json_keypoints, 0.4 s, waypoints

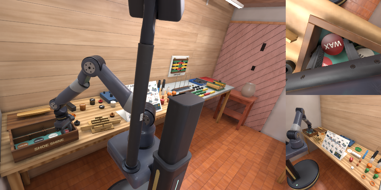R 399 322 33, -14 -14 -98, -69 72 0, 48. Base. Camera -440 472 688, 69 -61 -39, -61 -78 12
{"arm": {"points": [416.5, 338.2, 150.8, 423.0, 297.3, 33.1, 375.6, 346.5, 33.2]}, "base": [0.0, 0.0, 0.000]}

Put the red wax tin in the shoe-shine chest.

{"arm": {"points": [416.2, 337.9, 150.5, 428.0, 291.5, 32.8, 370.0, 351.7, 32.9]}, "base": [0.0, -0.1, 0.000]}
